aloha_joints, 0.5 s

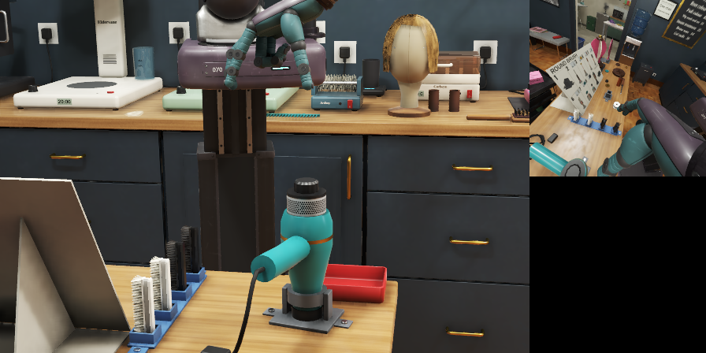R joints -10 33 17 98 134 -78 -13, 509 47 342, 29 -12 -95, -38 -93 0, 96, tips 15 -12 123, 23 105 124, 6 106 125, -10 40 69, -21 38 62. Torso joints 849. Base. Camera 1663 -14 497, -97 4 -25, 5 100 -2
[-0.178, 0.579, 0.302, 1.709, 2.333, -1.356, -0.232, 1.00, 0.015, -0.012, 0.123, 0.023, 0.105, 0.124, 0.006, 0.106, 0.125, -0.010, 0.040, 0.069, -0.021, 0.038, 0.062, 0.849, 0.000, 0.000, 0.000]

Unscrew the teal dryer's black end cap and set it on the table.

[-0.171, 0.851, 0.306, 1.304, 2.500, -1.578, -0.296, 0.68, 0.015, 0.005, 0.124, 0.024, 0.085, 0.125, 0.006, 0.088, 0.125, -0.010, 0.040, 0.066, -0.021, 0.039, 0.060, 0.849, 0.000, 0.000, 0.000]
